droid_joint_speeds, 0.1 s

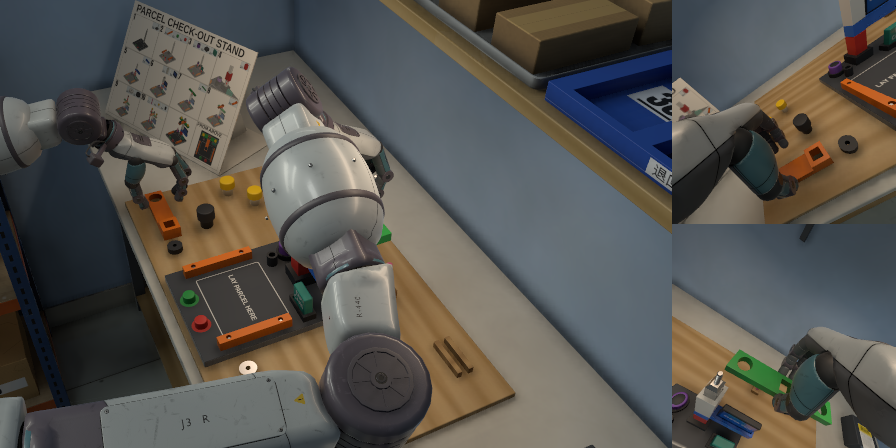R joints 107 14 -74 99 47 -97 75, 737 151 292, 4 0 -100, 100 2 4, 32, tips 21 32 153, 30 84 154, 6 85 154. L joints -15 59 37 123 58 -60 13, 503 555 73, 4 0 -100, -100 1 -4, 53, tips 21 -22 153, 30 -94 155, 6 -95 155. Torso joints 482. Base. Camera 268 -699 1057, 35 67 -65, 90 -44 3

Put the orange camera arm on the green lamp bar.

[0.35, -0.32, -0.17, -0.22, 0.29, -0.02, 0.23, 0.85, 0.000, 0.000, 0.000, 0.000, 0.000, 0.000, 0.000, 0.000, 0.000, -0.01, -0.01, -0.05, -0.02, -0.02, 0.02, 0.00, 0.56, 0.000, 0.000, 0.000, 0.000, 0.000, 0.000, 0.000, 0.000, 0.000, 0.014, 0.000, 0.000, 0.00]
